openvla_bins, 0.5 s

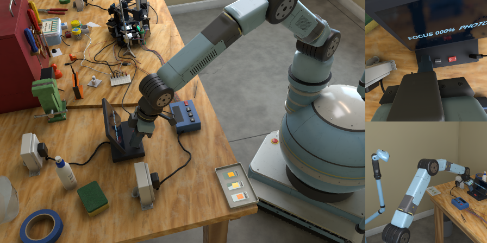R -160 71 1145, -37 72 58, -23 -68 69, 0. Camera 904, -4 -70 -71

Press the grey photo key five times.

128 133 134 128 128 128 1
